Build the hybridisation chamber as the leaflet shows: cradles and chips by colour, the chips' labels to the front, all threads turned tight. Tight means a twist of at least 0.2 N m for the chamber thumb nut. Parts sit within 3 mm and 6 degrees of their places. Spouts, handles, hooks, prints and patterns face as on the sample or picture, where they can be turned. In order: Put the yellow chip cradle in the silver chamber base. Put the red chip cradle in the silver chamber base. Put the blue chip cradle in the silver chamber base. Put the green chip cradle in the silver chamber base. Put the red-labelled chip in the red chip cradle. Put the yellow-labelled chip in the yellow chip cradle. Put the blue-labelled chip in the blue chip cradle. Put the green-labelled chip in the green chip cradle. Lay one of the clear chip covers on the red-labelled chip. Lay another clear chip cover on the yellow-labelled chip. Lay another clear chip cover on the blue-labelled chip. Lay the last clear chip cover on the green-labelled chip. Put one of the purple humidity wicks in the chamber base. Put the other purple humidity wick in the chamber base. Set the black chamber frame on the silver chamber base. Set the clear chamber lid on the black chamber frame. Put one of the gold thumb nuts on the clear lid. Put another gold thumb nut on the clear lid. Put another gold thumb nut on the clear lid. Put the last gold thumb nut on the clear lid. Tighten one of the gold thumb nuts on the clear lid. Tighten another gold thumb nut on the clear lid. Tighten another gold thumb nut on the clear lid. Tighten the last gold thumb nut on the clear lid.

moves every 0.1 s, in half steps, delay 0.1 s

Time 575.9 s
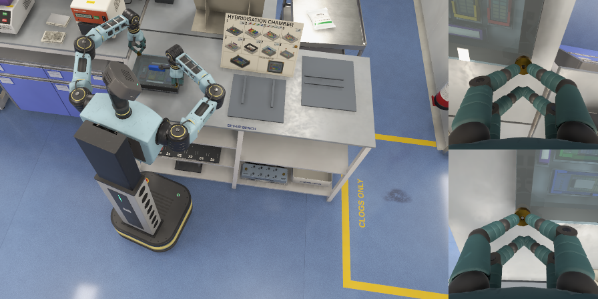C561 R447890566500600500517500598007t518487631i519511631m481506630r481496630e496841507 L389890626500600500400500509008t520512631i519488632m481495630r481504630e343828564

R488500476498650499500m500469477 L521500483500650500500e512502501
R483500479497650500500 L517500481500650500500e506496499
R481500483499650502500 L513500477502648501500
R477500487499648502500 L508500473502648501500
R476500492499648502500 L502500474502648501500
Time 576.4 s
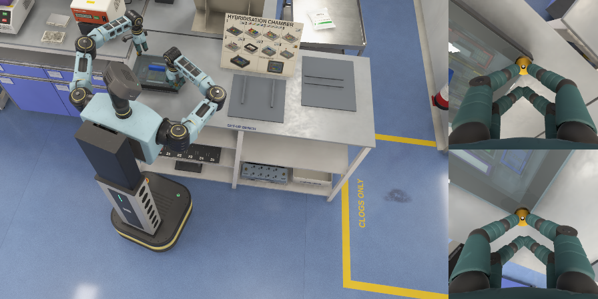C561 R445890563500600501596500529007t518487630i519511631m481506630r481496630e496843506 L393890623500600500463500593008t520512631i519488632m481495630r481504630e344828564

R474500498499648502500 L498500473500648500500
R475500503499648502500 L492500474500648500500
R477500507499648502500 L487500478501648498500
R480502513499648502500 L485500481501648498500
R482502517502648501500 L481500485501646498500
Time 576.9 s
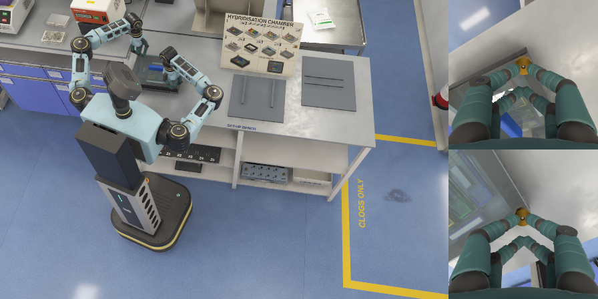C561 R440890564501600500570499429007t518487630i519511631m481506630r481496630e493845508 L393890618500600500565500576008t520512631i519488632m481495630r481504630e339829564

R487502518502638501500 L478500489500646500500
R492500517502620501500 L476500495500648500500
R495500516500604503500 L478500499501638498500
R498500513502594501500e486514505 L482500501501620498500e488502499
R499500514502590501500 L485500503501602498500e494496498
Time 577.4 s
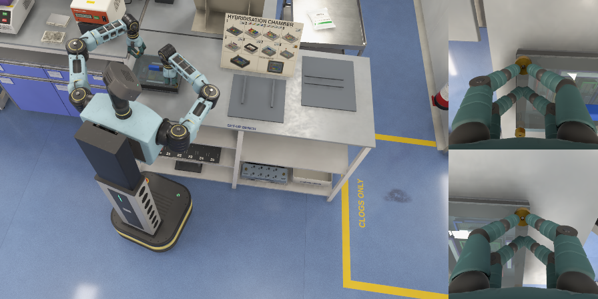C561 R439890567501600499486499401007t518487630i519511631m481506630r481496630e489846510 L388890617500600500598500481008t520512631i519488632m481495630r481504630e334830563

R502500514502590501500 L488500506500592500500
R503500512502590501500 L490500507498590499500
R506500512503588500500 L491500508498588499500
R507500510503588500500 L493500510500588497500
R508500509503588500500 L494500511501588498500
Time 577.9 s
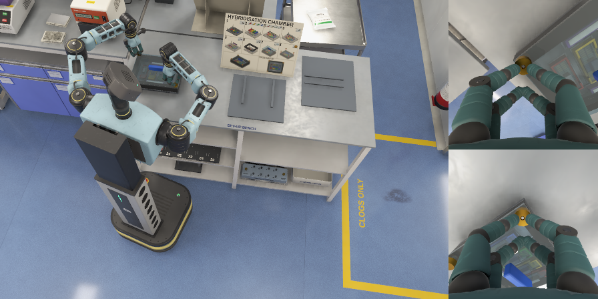C561 R440890570501600499429500430007t518487630i519511631m481506630r481496630e487848511 L385890618499600500564500423008t519512631i519488632m481495630r481504630e333830563

R511500508503590500500 L496500512500590500500
R512500507503590500500 L498500513500590500500
R514500505503590500500 L499500512498588499500
R515500504503590500500 L502500511498588499500
R514500501503590500500 L503500512500586500500
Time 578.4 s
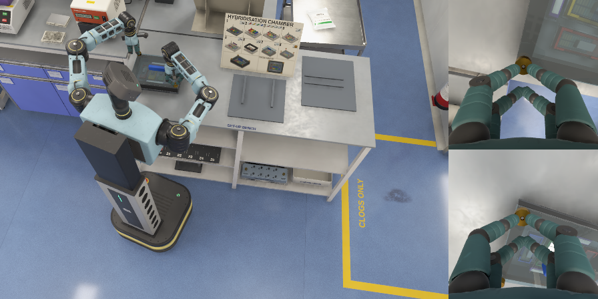C561 R442890571500600499401500488007t518487630i519511631m481506630r481496630e487849511 L384890621500600500503500400008t519512631i519488632m481495630r481504630e334831563

R516500499503590500500 L504500511500584500500
R514500498503582500500 L504500508500568500500
R512500497501568498500
R510500497501548498500 L503500500500518500500
hold
